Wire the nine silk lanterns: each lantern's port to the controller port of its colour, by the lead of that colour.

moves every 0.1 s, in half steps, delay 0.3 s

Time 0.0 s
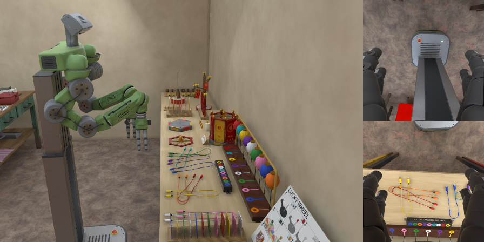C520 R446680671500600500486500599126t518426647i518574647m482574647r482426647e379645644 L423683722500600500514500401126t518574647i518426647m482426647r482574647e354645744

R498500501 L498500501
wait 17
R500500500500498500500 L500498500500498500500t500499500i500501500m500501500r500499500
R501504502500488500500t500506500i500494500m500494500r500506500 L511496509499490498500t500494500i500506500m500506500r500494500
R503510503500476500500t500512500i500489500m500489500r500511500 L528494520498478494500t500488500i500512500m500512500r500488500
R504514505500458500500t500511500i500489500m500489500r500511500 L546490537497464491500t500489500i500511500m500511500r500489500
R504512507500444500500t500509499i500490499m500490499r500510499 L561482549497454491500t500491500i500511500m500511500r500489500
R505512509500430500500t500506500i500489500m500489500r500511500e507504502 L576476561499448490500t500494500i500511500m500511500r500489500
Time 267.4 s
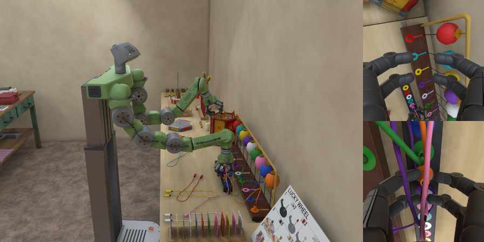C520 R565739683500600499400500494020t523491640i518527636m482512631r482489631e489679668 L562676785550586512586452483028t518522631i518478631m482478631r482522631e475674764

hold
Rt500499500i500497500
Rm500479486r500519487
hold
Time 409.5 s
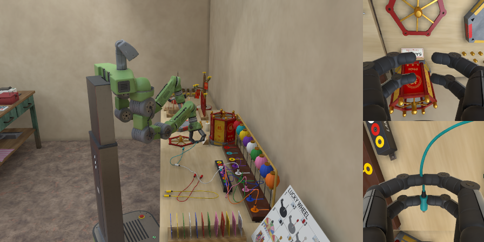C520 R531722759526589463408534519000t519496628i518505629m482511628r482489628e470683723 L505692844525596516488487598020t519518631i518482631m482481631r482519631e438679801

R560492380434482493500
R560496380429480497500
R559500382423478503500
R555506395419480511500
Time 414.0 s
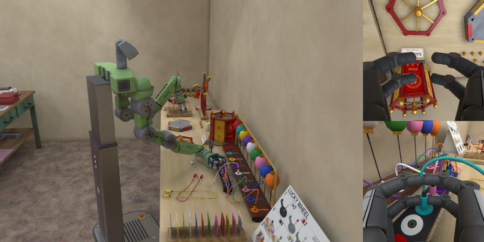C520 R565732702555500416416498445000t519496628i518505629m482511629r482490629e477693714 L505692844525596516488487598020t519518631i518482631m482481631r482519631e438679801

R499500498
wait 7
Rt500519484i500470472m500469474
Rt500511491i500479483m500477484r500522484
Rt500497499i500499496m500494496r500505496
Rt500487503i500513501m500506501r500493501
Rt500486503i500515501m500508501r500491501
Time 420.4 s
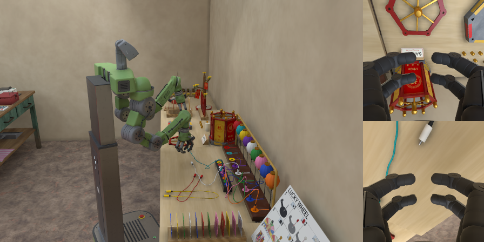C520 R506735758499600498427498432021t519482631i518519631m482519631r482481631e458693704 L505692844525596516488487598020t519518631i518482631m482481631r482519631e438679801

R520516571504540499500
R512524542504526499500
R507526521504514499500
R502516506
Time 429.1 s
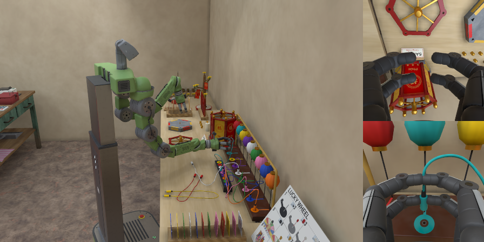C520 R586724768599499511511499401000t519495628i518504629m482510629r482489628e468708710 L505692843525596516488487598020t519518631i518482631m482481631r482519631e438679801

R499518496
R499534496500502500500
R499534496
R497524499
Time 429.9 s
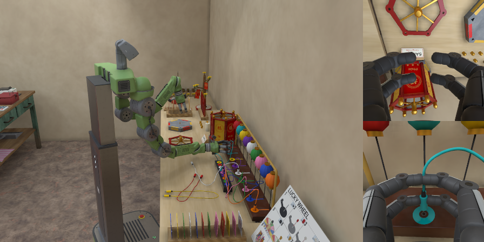C520 R586731767599499510510499401000t519495628i518504629m482510629r482489628e469708711 L505692844525596516488487598020t519518631i518482631m482481631r482519631e438679801

R499520498
R499526498
hold
hold
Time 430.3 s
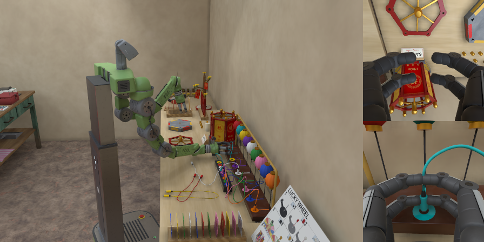C520 R586733768599499510510499401000t519495628i518504629m482511629r482489628e470708712 L505692843525596516488487598020t519518631i518482631m482481631r482519631e438679801

R499516498r500531474
hold
hold
R499512498
R499506498
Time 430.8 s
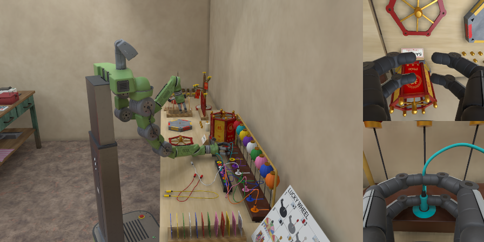C520 R586734768600499510510499400000t519495628i518504629m482511629r482490628e471708713 L504692843525595516488487598020t519518631i518482631m482481631r482519631e438679801

R499500498
R499496498
hold
hold
R499500498
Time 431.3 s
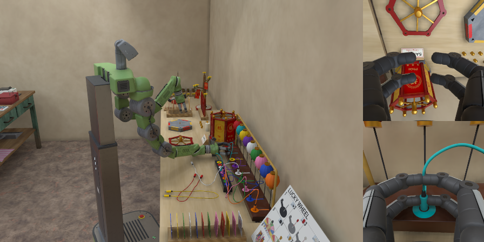C520 R586734768599500510510499401000t519495628i518504629m482511629r482489628e470708713 L505692843525596516488487598020t519518631i518482631m482481631r482519631e438679801

R499502498
hold
hold
Rt499520484i500470471m500469474r500531475
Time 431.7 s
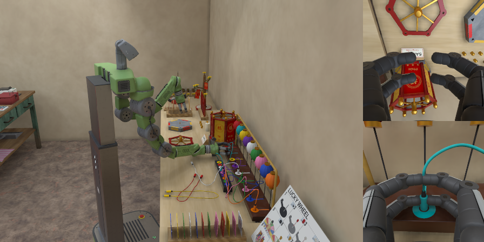C520 R586734768599500510510499401000t519495628i518504629m482511629r482489628e470708712 L505692844525596516488487598020t519518631i518482631m482481631r482519631e438679801

Rt499513489i500478481m500476483r500524483
Rt500499498i500497495m500492496r500507496
Rt500488502i500513501m500506502r500494502
Rt500487503i500516502m500508502r500492502
Rt500487503i500517502m500509502r500491502
Rt500495501i500508501m500505501r500495501
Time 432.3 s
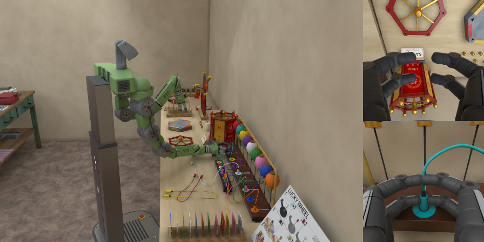C520 R586734768599499510510499401000t518493628i518503629m482511629r482489629e470708712 L505692843525596516488487598020t519518631i518482631m482481631r482519631e438679801

R497498499t501500500i500502500m500501500r500499500
R495498498t500502500i500498500
R482496498
R469494496
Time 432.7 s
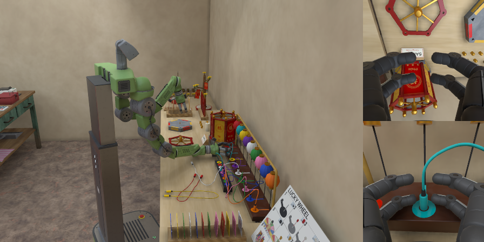C520 R586735768599500510510499401025t518479631i518521631m482520631r482480631e470708712 L505692844525596516488487598020t519518631i518482631m482481631r482519631e438679801

R454492495
R442488492
R439480494
R443470494
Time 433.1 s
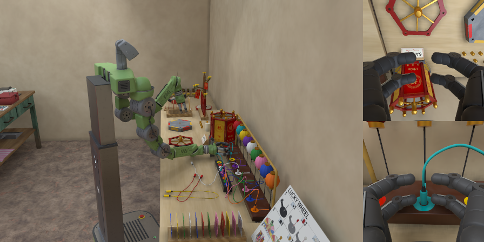C520 R582734767599500510510499401021t518481631i518519630m482519631r482481631e467709711 L505692844525596516488487598020t519518631i518482631m482481631r482519631e438679801

R454458495
R465454495
R480470496
hold
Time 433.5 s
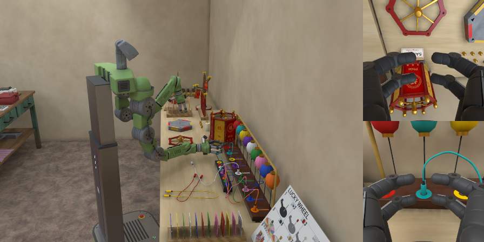C520 R569729766599500510510499401021t518481631i518519630m482519631r482481631e458711704 L505692843525596516488487598020t519518631i518482631m482481631r482519631e438679801

R499498498
hold
R499496498
R500488494506504506500
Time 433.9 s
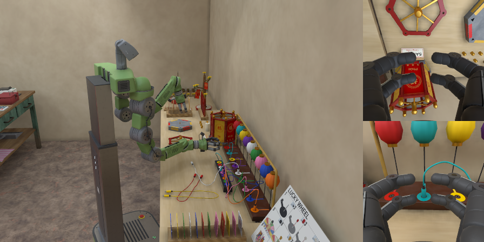C520 R566724765599500510510499401021t518481631i518519630m482519631r482481631e455711701 L505692843525596516488487598020t519518631i518482631m482481631r482519631e438679801

R501480489514508516500
R497478484524512528500
R493484479532518538500
R483492476538524548500
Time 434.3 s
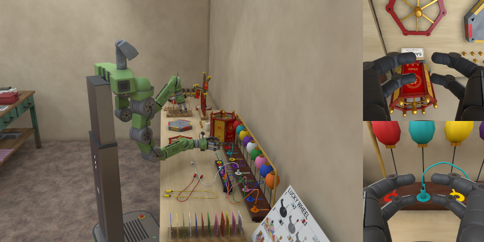C520 R566723765600503508508503400021t518481631i518519630m482519631r482481631e455711701 L505692844525596516488487598020t519518631i518482631m482481631r482519631e438679801

R474500475542528555500
R462506477541532558500
R454512476539536558500
R448516478537540559500
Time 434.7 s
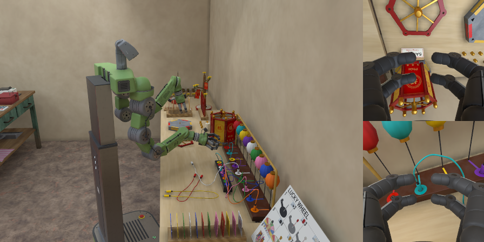C520 R564721760595532498489526404021t518481631i518518630m482519631r482481631e455708702 L505692843525596516488487598020t519518631i518482631m482481631r482519631e438679801

R442520480533542560500
R437524483532544561500
R434526487530544562500
R434530491526544563500
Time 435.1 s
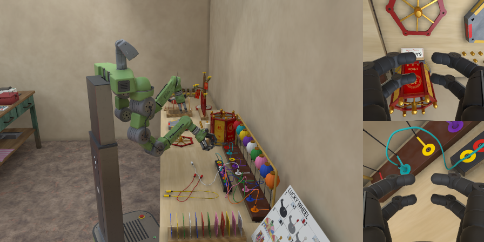C520 R553725755571570491452539422021t518481631i518518630m482519631r482481631e459704705 L505692843525596516488487598020t519518631i518482631m482481631r482519631e438679801

R437530496522542558500
R461518497515528537500
R486506496
hold
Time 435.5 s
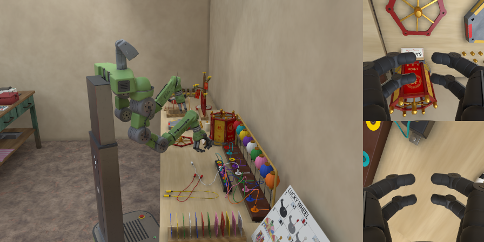C520 R538732753530595492417522449021t518481631i518518630m482519631r482481631e465698708 L505692843525596516488487598020t519518631i518482631m482481631r482519631e438679801

R499500496
B499500499
B494502489
B485506471
R495498498500500500500 B476509456
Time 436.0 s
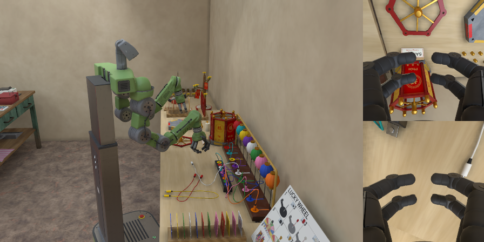C520 R535734753519598494411515457021t518481631i518518630m482519631r482481631e467697709 L505692843525596516488487598020t519518631i518482631m482481631r482519631e438679801

B474510453
B479508463
B489504480
hold
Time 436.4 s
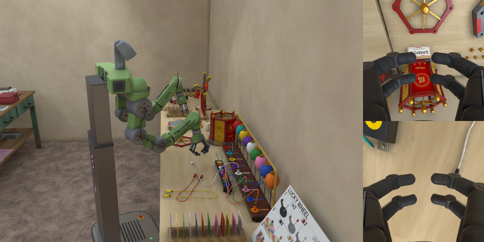C520 R531734743518598492408514464021t518481631i518518630m482519631r482481631e460697704 L508692835526596514495487599020t519518631i518482631m482481631r482519631e437679798

R511506502
hold
hold
hold
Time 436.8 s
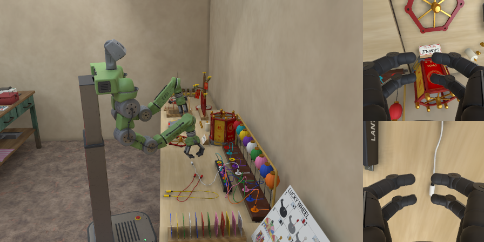C520 R524733733518598491406515470021t518481631i518518630m482519631r482481631e452697699 L507691827527595512502487599020t519518631i518482631m482481631r482519631e436679795

hold
hold
hold
hold
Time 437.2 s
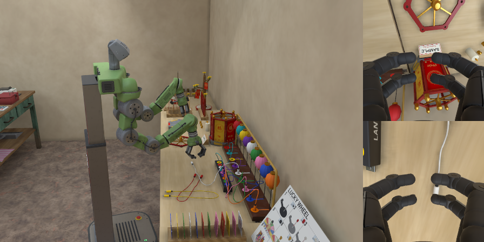C520 R525734733517598491406514470021t518481631i518518630m482519631r482481631e452697699 L509692827527596512502487599020t519518631i518482631m482481631r482519631e436679795

R494500500502502506500
R485502501506504513500
R478514503510508518500
R477524506513512521500
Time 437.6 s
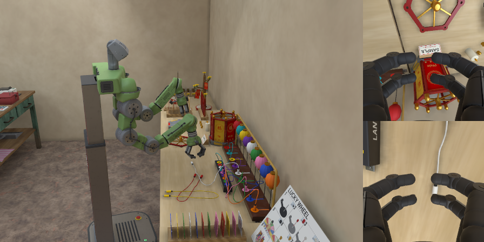C520 R525734733518598491406514470021t518481631i518518630m482519631r482481631e452697700 L509692827527596512502487599020t519518631i518482631m482481631r482519631e436679795

R482530504510510518500
R489528504508506510500
R494516502504504505500
hold
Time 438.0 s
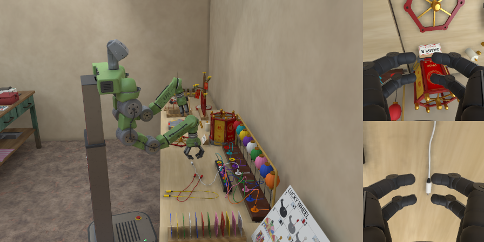C520 R522736734507600496403506475021t518481631i518518630m482519631r482481631e454696699 L509692827527596512502487599020t519518631i518482631m482481631r482519631e436679795

hold
R497516497
R494534496
R497538497
